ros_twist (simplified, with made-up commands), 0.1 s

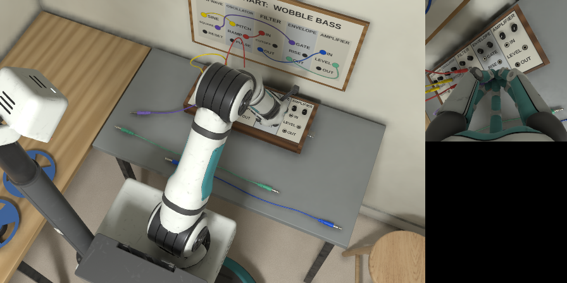R 616 -51 951, 48 1 -88, -88 -6 -48, 4, tips 0 -13 147, 9 -5 146, 6 6 145, -5 7 145, -17 3 148. Base. Camera -238 -257 2347, 43 22 -88, 41 -91 -3

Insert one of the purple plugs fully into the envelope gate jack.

twist: {linear: {x: 0.032, y: 0.017, z: 0.006}, angular: {x: 0.31, y: -0.09, z: -0.08}}
gripper: {position: 0.001}
thumb: {thumb_x: 0.000, thumb_y: 0.000, thumb_z: 0.000}
index: {index_x: 0.000, index_y: 0.000, index_z: 0.000}
middle: {middle_x: 0.011, middle_y: 0.006, middle_z: 0.006}
ring: {ring_x: 0.000, ring_y: 0.000, ring_z: 0.000}
little: {little_x: 0.000, little_y: 0.000, little_z: 0.000}
cmd_vel: {linear: {x: 0.000, y: 0.000}, angular: {z: 0.00}}
